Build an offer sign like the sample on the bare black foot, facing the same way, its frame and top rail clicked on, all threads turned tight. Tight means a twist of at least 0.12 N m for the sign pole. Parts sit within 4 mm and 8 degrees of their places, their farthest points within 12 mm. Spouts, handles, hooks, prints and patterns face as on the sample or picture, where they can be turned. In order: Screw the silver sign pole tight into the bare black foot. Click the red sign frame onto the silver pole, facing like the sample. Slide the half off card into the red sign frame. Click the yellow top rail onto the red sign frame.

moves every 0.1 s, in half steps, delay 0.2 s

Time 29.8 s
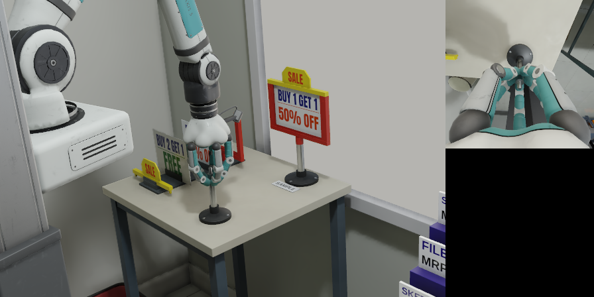C521 R477651605500600501473501404009t500488646i512496646m507511646r492510646l488496646e452494575

R501498498500498500500r499500500
R501498498500478500500t500499499i500500499m500500499r499500499l500499499
R500498497500438500500i501500499m500500499l500499499
R500498497500406500500t500496500i504499499m503502499r498502499l497498499
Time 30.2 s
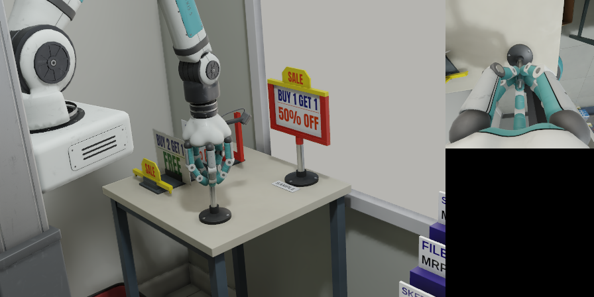C521 R477651605500600500454500411013t500486646i513495647m508513647r491512647l486496647e452494575

R500498497500394500500m503503499r498503499l496498499
R500498497500394500500i503499500l497499500
R500498497500394500500i503499501m501502501l498500501
R500500497500394500500t500499501m501501501r500502501l499500501
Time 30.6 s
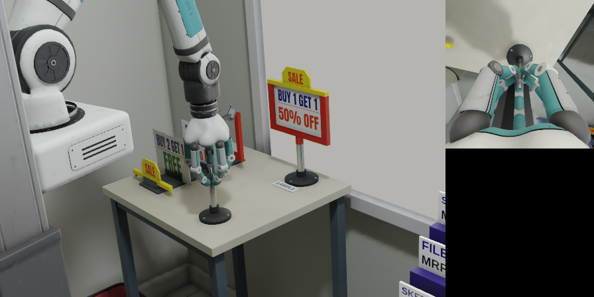C521 R477650605500600500511500401018t500483646i516495646m510514646r489513646l484494646e452494575

R501500498500392500500l499500501
R501498498500392500500t500499500l499500500
R500498497500394500500t500499500
R498498499500394500500
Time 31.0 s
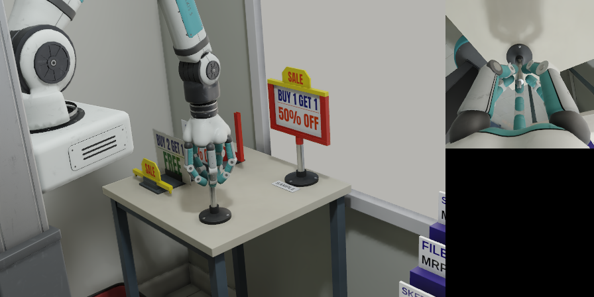C521 R477651605500600500578500438022t500481647i518494647m511516646r488516647l482493646e452494575

R498498499500392500500
R500498497500392500500
R500498497500392500500
R501498498500394500500
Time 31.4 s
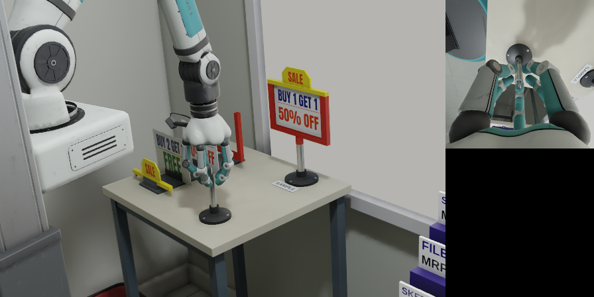C521 R477650605500600500599500512023t500481646i518494647m511516646r488516647l482494646e452494575

R501500498500394500500
R500500497500392500500
R500498497501392498500
R500498497501394498500
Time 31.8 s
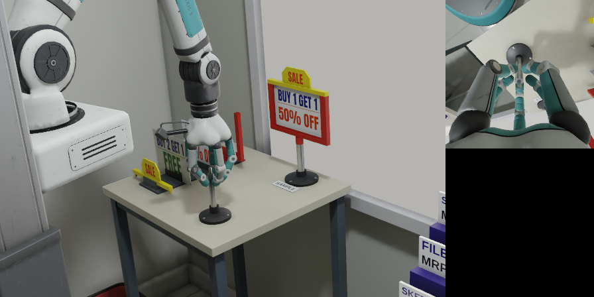C521 R477651605500600500562500579023t500481646i518494647m511516646r488516647l482494646e452494575

R500498497498394499500
R501498498498392499500
R500498500500392500500
R500498497500394500500
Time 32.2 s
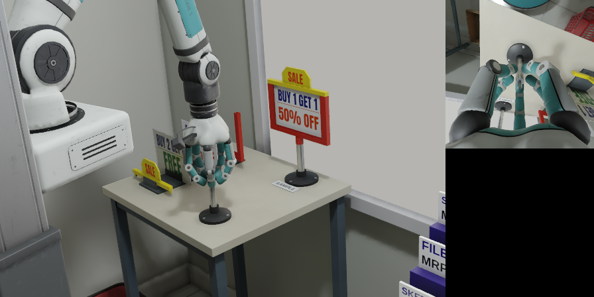C521 R477651605500600500487500599023t500481646i518494647m511516646r488516647l482494646e452494575

R500498497500394500500
R500498497500392500500
R501500498500392500500
R501500498500394500500
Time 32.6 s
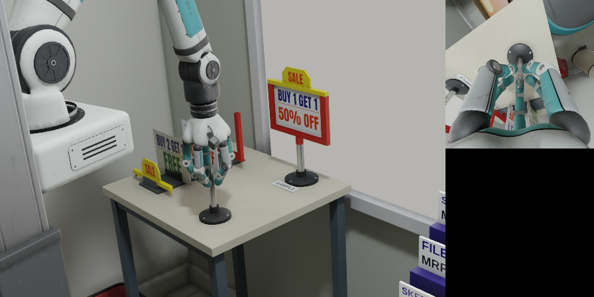C521 R477650605500600500421500561023t500481646i518494647m511516646r488516647l482494646e452494575

R500498497501394498500t500501500i498501500m499499500r501498500l501501500
R500498497501392498500t500505500i495502500m498496500r503496500l504502500
R498498499500398500500
R500498500500432500500t500505500i495502500m497496500r504495500l504502500
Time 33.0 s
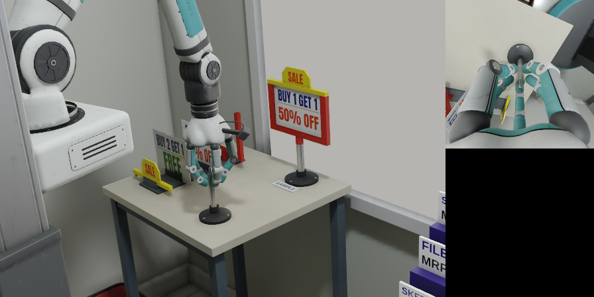C521 R477651605500600501401500486023t500481646i518494647m511516646r488516647l482494646e452494575

Rt500505500i495502500m497496500r504495500l505501500
Rt500505500i499500500m499500500r504495500l505501500
R500500497500500500500t500501500m500500499r501499499l505501500
R500500497t500502499i496501498m498497499r503496498l501501499
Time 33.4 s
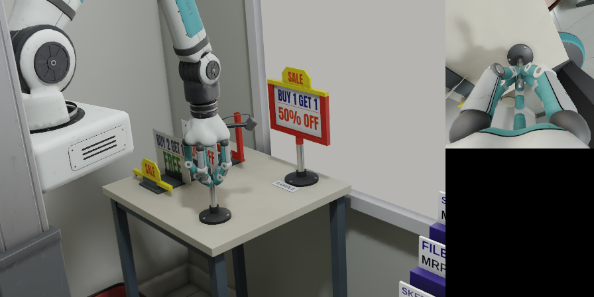C521 R477650605500600501420500440013t500486647i514496647m509513647r491512648l486496647e452494575

R500500497500506500500t500507496i488504494m493490495r507490493l508503495
R500500497500540500500t500512493i481506489m489484490r512484489l515505490
R501500498500580500500t500514491i480507487m488483487r514482486l518506488
R501500498500602500500t500512493i483506489m490486490r512485488l515505490
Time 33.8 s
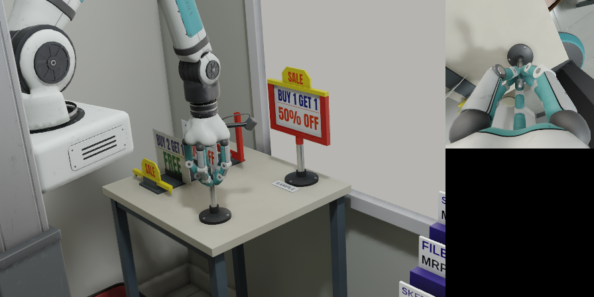C521 R477650605500600500419500441011t500487647i513496647m509512647r492511648l488496647e452494575

R501498498500608500500t500513492i481507488m488485488r513483487l517505489
R500498497500608500500t500515491i478508486m487483486r515481485l519506487
R500498497500608500500
R498498499501608498500i478508485
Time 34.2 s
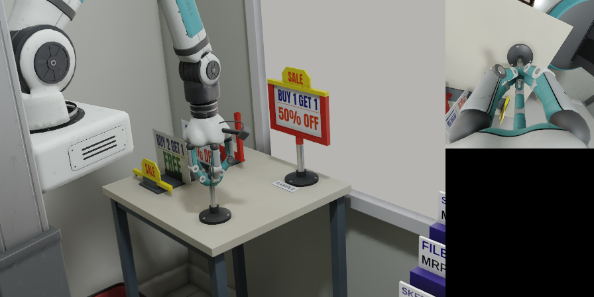C521 R477651605500600500400500505009t500488646i512496647m508511647r492510647l489496646e452494575

R500498500501608498500
R500498500502608501500
R500498500502608501500
R500498500500608500500
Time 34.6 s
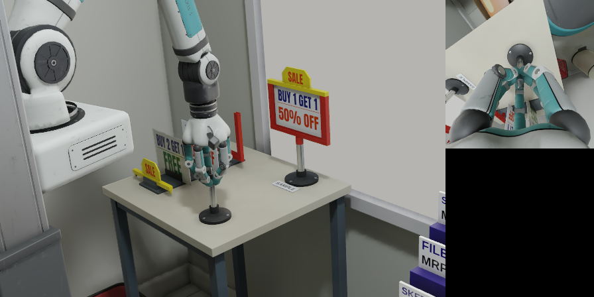C521 R477651605501600500433501575009t500488646i512496647m508511647r492510647l489496646e452494575

R500498500500608500500
R500498500502608501500i479512485m484485486r511480485l520503487
R498498499503608500500i480514485m482487487r509479486l519500488
R499498502501610498500i480515485m480488487r506478486l519498489
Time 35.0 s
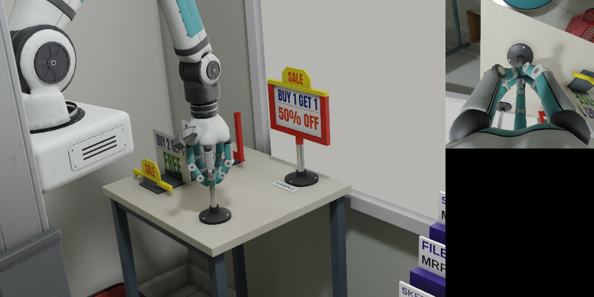C521 R477651605500600500516500599009t500488646i511492647m511508646r496512647l489499646e452494575

R499498502500610500500i481517485m478489487r505477486l519495489
R499498502502602501500
R500498503503576500500t501515491i482520485m476492487r501475486l520491489
R500498500500488500500t501515491i483521485m475494487r499473486l520487489
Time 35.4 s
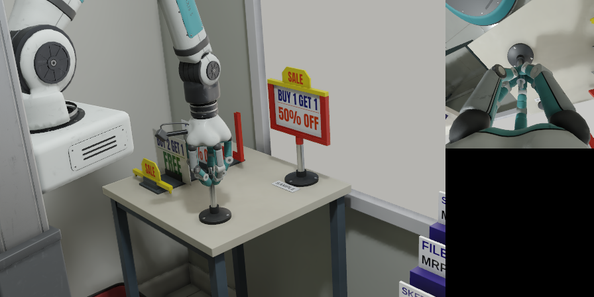C521 R477651604500600500576500565010t500488646i510491647m513506646r499513647l489502645e452494575

Ri480513485m475498489r500474486l523487486
Rt501515491i482514487m474497488r499473486l522485488
Rt501516490i482514486
Rt501516490i480513485l522487487
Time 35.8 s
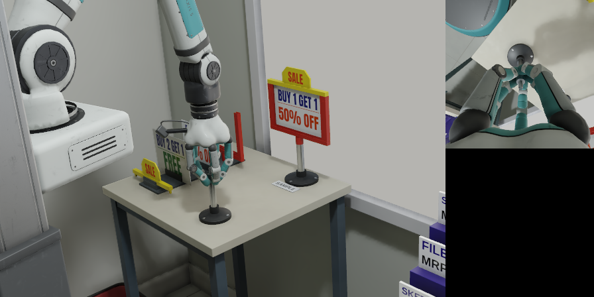C521 R477651604500600500583500556010t500488647i510491647m513505646r500513646l489502645e452494575

Rt501513492i485509489m479496490r501478488l519491489
R498498499500500500500t500505498i494505497m494497498r501492497l507498497
R500498497500498500500t500499500i500501500m500501500r500501500l500500501
R498498499500496500500i501500500m500501500l499499500
R498500499501494498500r499500500
Rt500500499i500500499m499501499r499500499l499498499
Rt500498500i501499499m501503500r498501500l498498500
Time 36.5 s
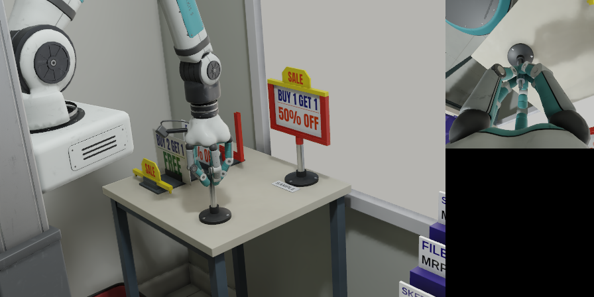C521 R477651604500600500582500557013t500486647i512490648m515505646r500514647l488503646e452494575

Rt500494499i505500499m501508500r492505499l494495500
Rt500493500i507501500m501513501r489507500l490492501
R500498497i506503500m499509501r490504500l493493501
Rr493501501
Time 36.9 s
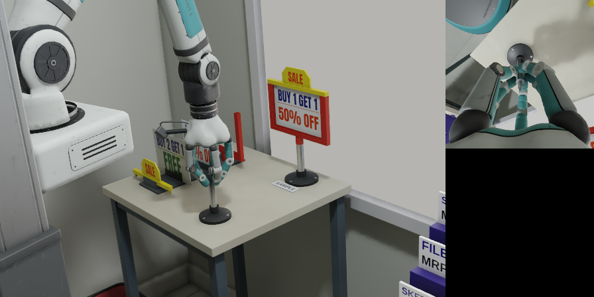C521 R477651604500600500581500559016t500484647i514489647m515508646r498515646l486501645e452494575

R500492497t500498500i503502499m499502500
R500474497t500495500i505500500m501504500r496502501l496498501
R500452503t500492500i508498500m503507500r495505500l493497501
R502430514t500490500i510497500m505509500r494508500l490496500
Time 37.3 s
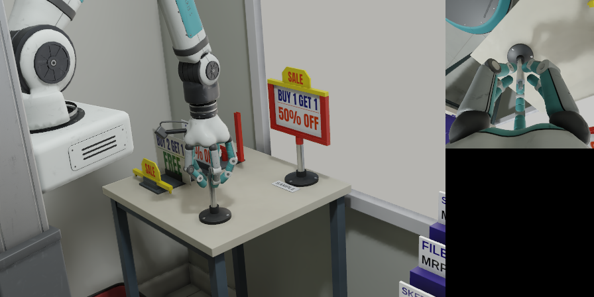C521 R477650604500600500581500559028t500478647i520492647m514517647r487519647l479494646e452493575

R503422532t500492500i509497500m505508500r495507500l492497500
R503436562
R504460588499502502500i503499500l497499500
R506476602r499501500
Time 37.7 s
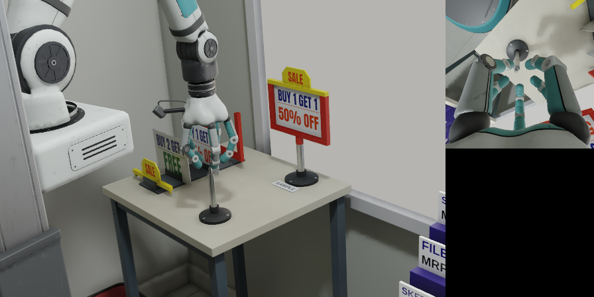C521 R477637608501600500581499559046t500468647i529490647m518525646r482525647l471491646e445486568

R506480605
R505482604
R504482601503502500500
R506482602
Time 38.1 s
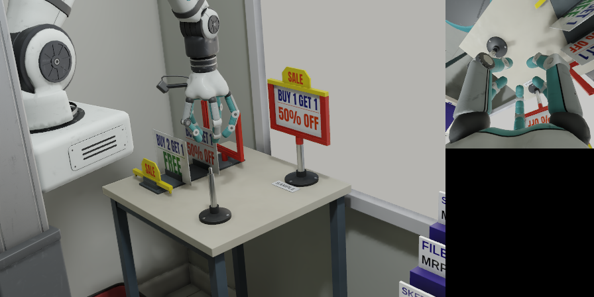C521 R478630632500600499582501558051t500466647i532489647m520527647r480527647l468490646e443491577

R506482602
R506484602
R505484604500502500500
R506482602
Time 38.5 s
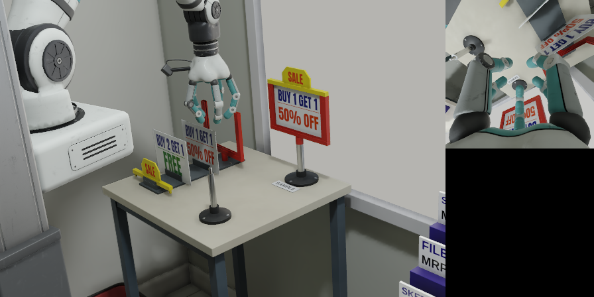C521 R479627651500600500582500557051t500466647i532489647m520527647r480527647l468490646e443497584

R507486600503502500500
R506502595
R503520580
R502532547
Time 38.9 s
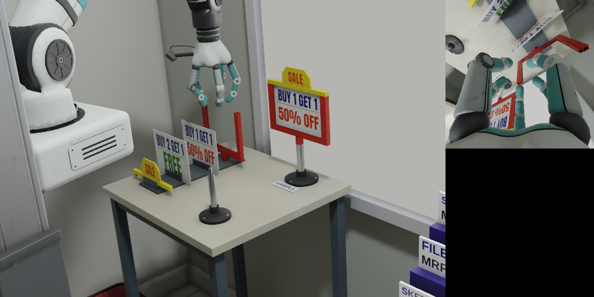C521 R481624674500600499583500556051t500466647i532489647m520527647r480527647l468490646e444508595

R503530520
R500516503
hold
R500498497
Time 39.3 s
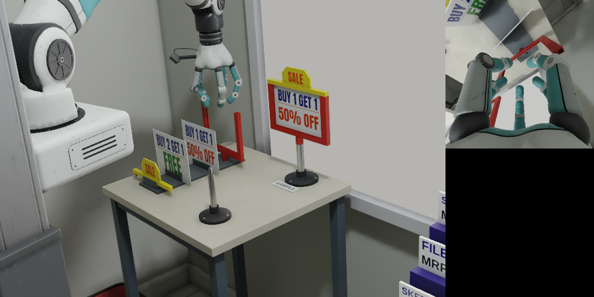C521 R481630686500600500583500556051t500466647i532489647m520527647r480527647l468490646e445521602

hold
hold
hold
hold
R500498497500468500500
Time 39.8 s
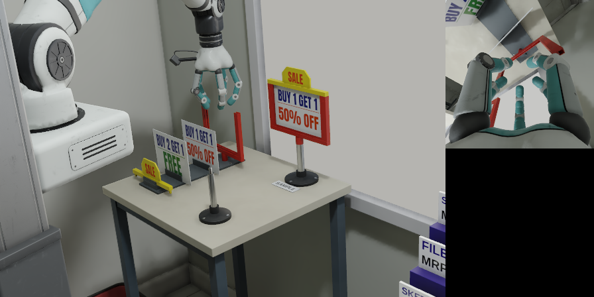C521 R481631686500600500583500556051t500466647i532489647m520527647r480527647l468490646e445521602

R500498497500432500500
R500498497500410500500
R501496498500400500500
R502496497500396500500
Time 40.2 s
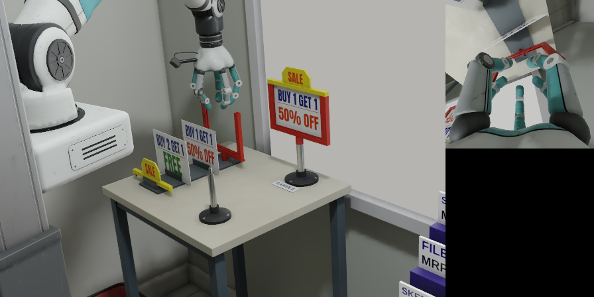C521 R481631686500600500561500579051t500466647i532489647m520527647r480527647l468490646e445521602

R501498496500396500500
R500498497500396500500
R498498499500394500500
R500498497500394500500
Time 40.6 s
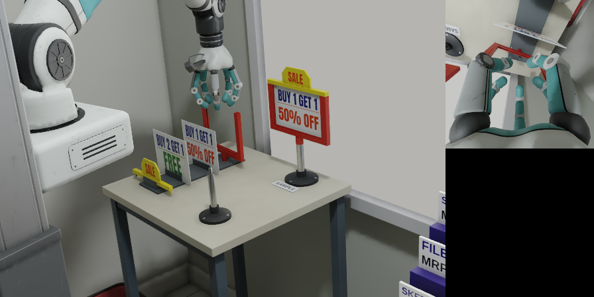C521 R481631686500600500489500599051t500466647i532489647m520527647r480527647l468490646e445521602

R500498497500394500500
R500496497500396500500
R500498497500396500500
R500498497501394498500
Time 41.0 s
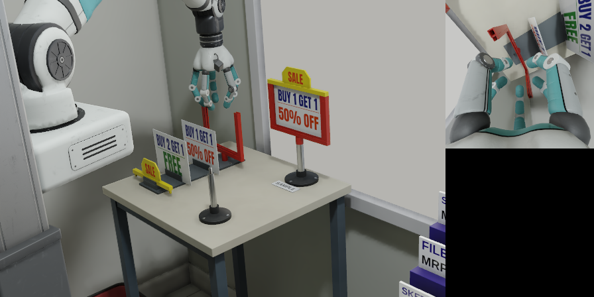C521 R481631686500600500422500563051t500466647i532489647m520527647r480527647l468490646e445521602

R500498497501394498500
R500496497500400500500
R502498497500412500500
R507498500500430500500
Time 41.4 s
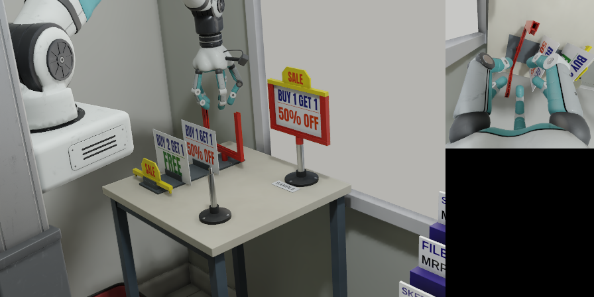C521 R481631686500600500402500482051t500466647i532489647m520527647r480527647l468490646e445521602

R517498508500450500500
R522498511500468500500
hold
R503496500
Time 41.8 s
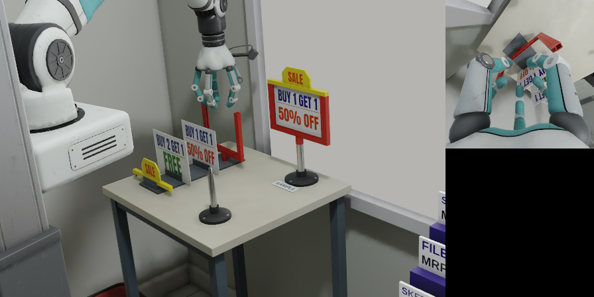C521 R484631688500600500416500445051t500466647i532489647m520527647r480527647l468490646e446524603

hold
hold
hold
R500518497
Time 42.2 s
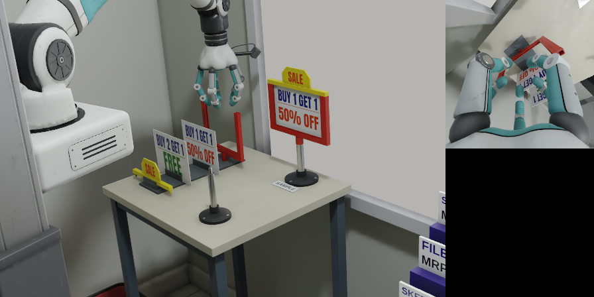C521 R484631688500600500417500444051t500466647i532489647m520527647r480527647l468490646e446524603

R500542497500498500500
R500564497
R500578497
R500586497
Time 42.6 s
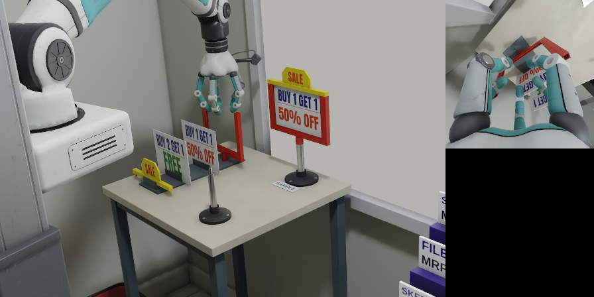C521 R484637688500600500417500444051t500466647i532489647m520527647r480527647l468490646e447527604

R500586497
R500574497
R500562497t500502500i498501500m499499500r501498500l501500500
R501546498t500505500i495502500m497496500r503495500l504501500
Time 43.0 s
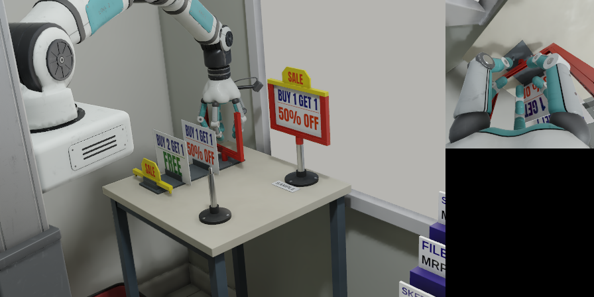C521 R484655688500600500418500443051t500466647i532489647m520527647r480527647l468490646e448538608

R500534497t500505500
R500516497t500505500i495502500m497496500r504495500l504501500
Rt500505500i495502500m497496500r504495500l505501500
R500496497t500505500i495502500m497496500r504495500l504501500
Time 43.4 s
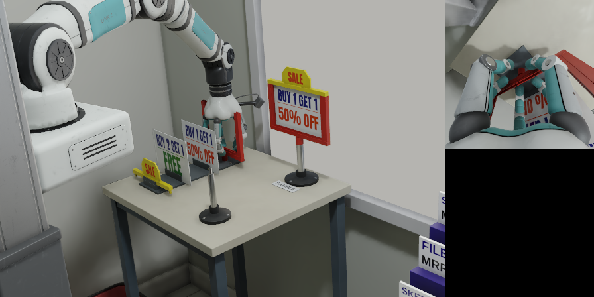C521 R484665688500600500418500443043t500471647i528491647m518524647r483523647l471491646e449547609

Rt500505500i495502500m497496500r504495500l505502500
R498498496t500505500i495502500m497496500r504495499l505502500
Rt500505500i495502500m497496500r504495499l505502500
Rt500505500i495502500m497496500l505502500
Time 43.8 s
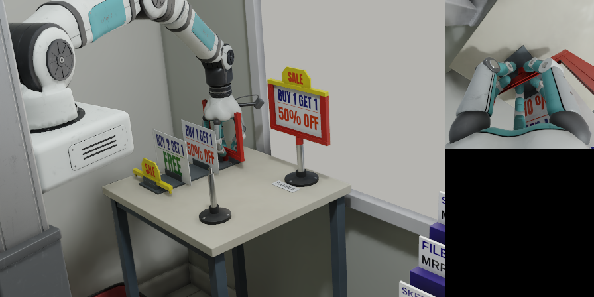C521 R484665688500600500418500443031t500477647i523493647m515520647r487518647l475492647e449547609

Rt500505500i494502500m497496500r500499500l505502500
Rt500505500i493502499m499499499l506502499
Rt500505500i492502499m500500499l507503499
R500498497t500505500i492503498l507503499
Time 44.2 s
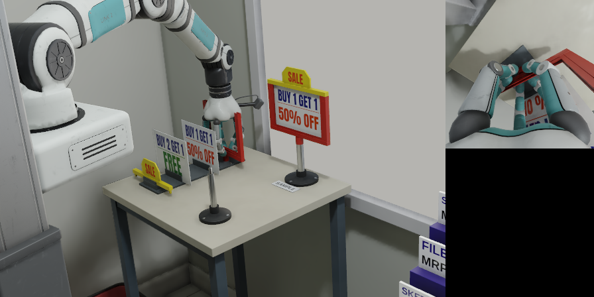C521 R484665688500600500418500443024t500483647i520494648m513517648r488517648l479492648e449547609

Rt500506500i492503499r501499499l506503499
Rt500506500i492503499l507503499
Rt500506500i492503499l507503499
Rt500506499i490504500l507503498
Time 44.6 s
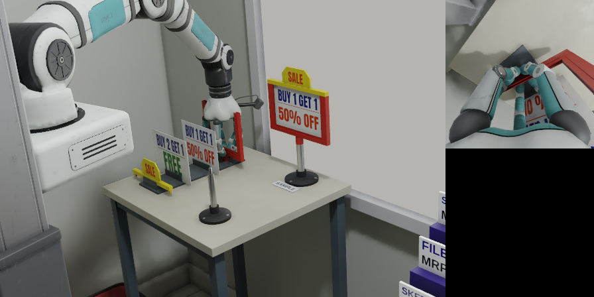C521 R484665688500600500418500443021t500489647i514495648m513519647r488518648l483494648e449547609

Rt500505499i490504499l508503498
Rl508504498
Ri491503497l509503499
R500498497l510504500
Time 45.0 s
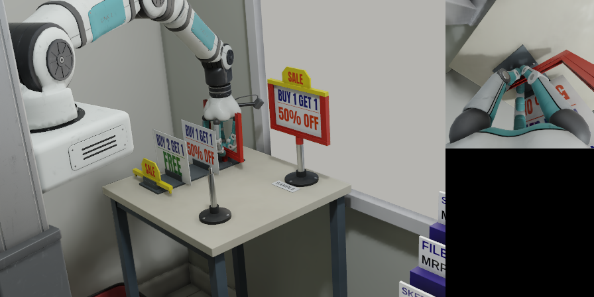C521 R484665688500600500418500443020t500493648i511497652m513520647r488519648l487495649e449547609

R500484497t500506497i488503494m497494497r503493497l509503495
R500464497i487504494l509503493
R501434498
R500412497t500505497i489504495
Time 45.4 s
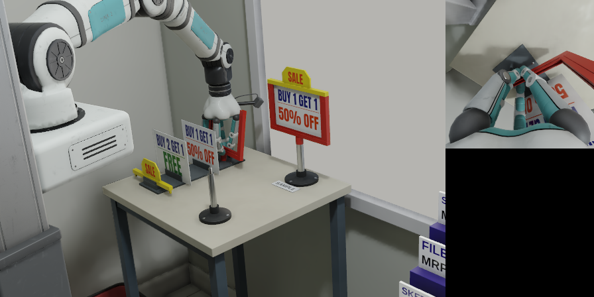C521 R484663688500600500418500443019t500493648i511497652m513520647r488519648l489496651e449546609

R500400497i489504494l508503495
R500402497
R500420497t500504497
R501444498500502500500t500506496i485505492m496491496r506491495l511504493
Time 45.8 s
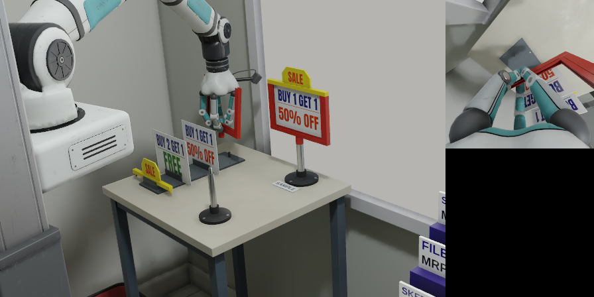C521 R484645688500600500418500443018t500495647i510498652m512520647r488518647l488496649e448533606

R501468498500530500500t500518488i468510478m487478486r515477484l527509480
R501486498500566500500t500528478i455514460m479467472r523467470l539513463
R500496497499586502500t500530475i452515454m478466468r524465466l541514459
R500498497500590500500t500529476r523466467
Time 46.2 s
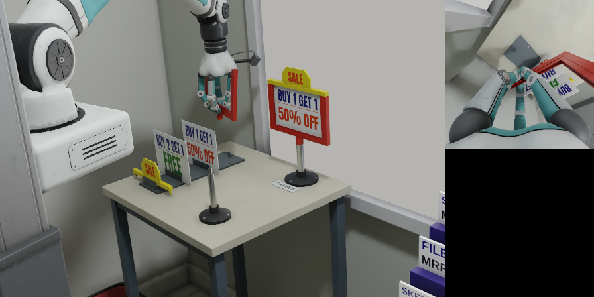C521 R484635688501600500410501457014t500496646i509498651m510518646r489517646l489496648e446526604

R500498497500590500500m481467470r522466468
R500498497500590500500t500528477
R501498496500590500500
R501496496500590500500m482466470
